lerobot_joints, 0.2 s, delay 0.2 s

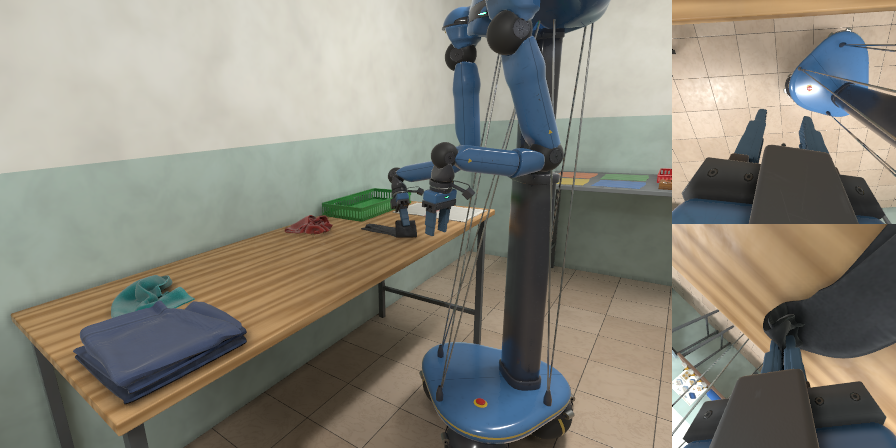R joints 32 -12 91 26 -102 -35, 286 -233 57, -8 56 -82, 2 -83 -56, 7. L joints 11 -28 128 7 -98 -64, 273 225 161, 7 -11 -99, -81 -58 1, 45. Torso joints 836. Base. Camera 565 1399 505, 1 -97 -26, -100 1 -5
{"right_j1.pos": 32.4, "right_j2.pos": -12.2, "right_j3.pos": 91.2, "right_j4.pos": 26.1, "right_j5.pos": -101.6, "right_j6.pos": -35.1, "right_grip.pos": 8, "left_j1.pos": 10.6, "left_j2.pos": -28.1, "left_j3.pos": 128.4, "left_j4.pos": 6.8, "left_j5.pos": -97.6, "left_j6.pos": -63.9, "left_grip.pos": 48, "t1.pos": 836.3, "forward.pos": 0.0, "left.pos": 0.0, "turn_left.pos": 0.0}

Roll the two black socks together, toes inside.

{"right_j1.pos": 33.4, "right_j2.pos": -11.2, "right_j3.pos": 89.6, "right_j4.pos": 26.7, "right_j5.pos": -102.7, "right_j6.pos": -36.5, "right_grip.pos": 7, "left_j1.pos": 10.6, "left_j2.pos": -28.1, "left_j3.pos": 128.4, "left_j4.pos": 6.8, "left_j5.pos": -97.6, "left_j6.pos": -63.9, "left_grip.pos": 48, "t1.pos": 836.4, "forward.pos": -0.1, "left.pos": 0.0, "turn_left.pos": 0.0}
